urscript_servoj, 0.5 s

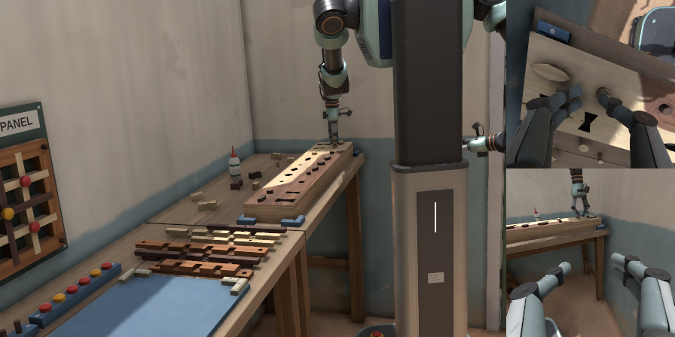R joints -32 24 87 129 -50 -36, 334 -215 75, 65 73 -21, 75 -67 0, 58, tips 0 -38 146, 12 37 147, -12 37 147. L joints 40 -6 47 -4 -86 1, 614 175 87, 1 -1 -100, -100 6 -2, 21, tips 0 19 144, 12 -19 147, -12 -20 147. Torso joints 863. Base. Camera -1608 460 534, 97 3 -23, 1 -100 -9
servoj([-0.5624, 0.4126, 1.5180, 2.2484, -0.8795, -0.6226]) # right
rq_move(137) # right
set_thumb([0.000, -0.038, 0.146]) # right
set_index([0.012, 0.037, 0.147]) # right
set_middle([-0.012, 0.037, 0.147]) # right
servoj([0.6973, -0.1074, 0.8196, -0.0753, -1.5042, 0.0123]) # left
rq_move(212) # left
set_thumb([0.000, 0.019, 0.144]) # left
set_index([0.012, -0.019, 0.147]) # left
set_middle([-0.012, -0.020, 0.147]) # left
set_torso([0.863])
set_base([0.000, 0.000, 0.0000])

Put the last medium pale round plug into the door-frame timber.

servoj([-0.5666, 0.4136, 1.5227, 2.2506, -0.8779, -0.6246]) # right
servoj([0.5698, -0.0768, 1.0541, -0.0584, -1.6152, -0.0225]) # left
rq_move(211) # left
set_thumb([0.000, 0.021, 0.146]) # left
set_index([0.012, -0.018, 0.147]) # left
set_middle([-0.012, -0.019, 0.147]) # left
set_base([0.000, 0.000, -0.0001])
